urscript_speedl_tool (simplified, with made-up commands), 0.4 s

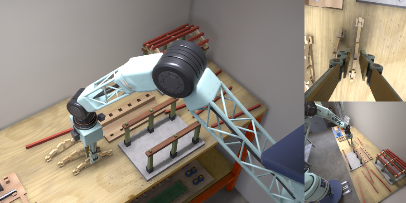R -223 1335 865, 0 100 0, 58 0 -81, 24. Base. Camera 1379, 2 75 66, 100 -3 0

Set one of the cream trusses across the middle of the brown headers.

speedl(in_tool([-0.001, 0.000, 0.010, 0.00, 0.00, 0.00]), a=5)
rq_move(220)
set_base([0.000, 0.000, 0.000])
